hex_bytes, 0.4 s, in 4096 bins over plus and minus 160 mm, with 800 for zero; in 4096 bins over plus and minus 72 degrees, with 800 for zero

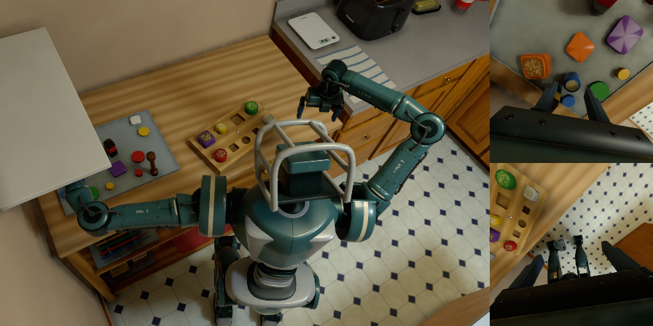R 342 1007 816, 0 100 1, 100 0 0, 110. L -485 1217 679, -1 100 1, 85 1 -53, 51. Base. Camera 1299, 8 85 52, 100 -10 0

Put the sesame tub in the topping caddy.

80080080080080080000081081D97F80080080090A800800800
